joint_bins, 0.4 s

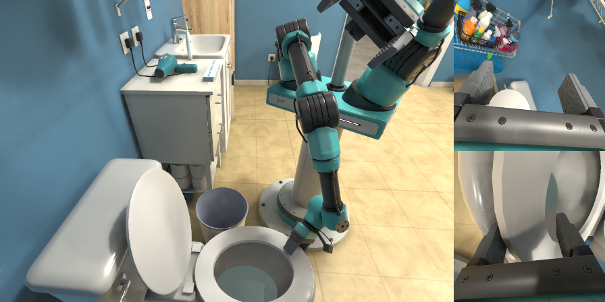R joints -33 110 68 66 -48 67, 507 146 9, 64 -15 -75, 70 -27 66, 71. L joints -18 16 114 34 -33 172, 652 189 799, 98 -7 -18, 6 -80 60, 94. Camera 1040 284 868, -60 -52 -61, -64 77 -2

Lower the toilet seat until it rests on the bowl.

122 130 131 130 126 134 192 128 128 128 128 128 128 255
